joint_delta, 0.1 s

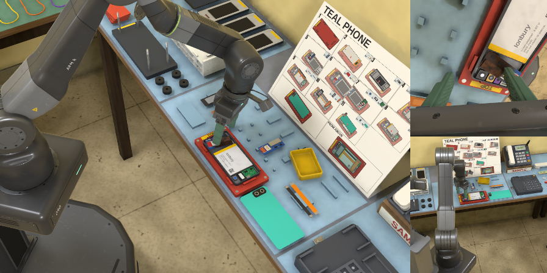R joints -35 51 77 -3 64 51, 521 230 27, -15 -15 -98, -25 -95 19, 75. Torso joints 414. Base. Camera 696 -681 1087, -16 63 -76, 97 24 0

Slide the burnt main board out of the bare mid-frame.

R503495507501493494500 B500500500
